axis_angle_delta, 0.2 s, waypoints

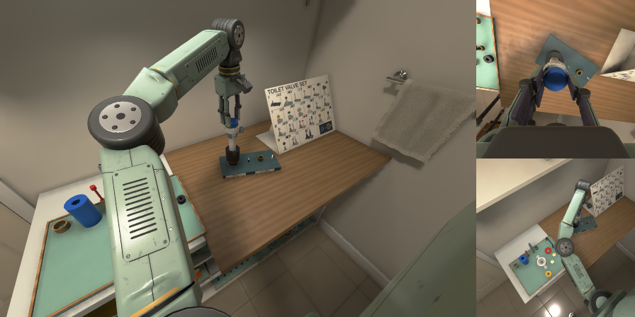R 737 -330 1038, 2 -3 -100, 21 -98 3, 42. Base. Camera 228 -44 1342, 65 -40 -64, -52 -85 0

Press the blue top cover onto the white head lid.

position: 0.1 0.1 -0.7; gripper: 3.2
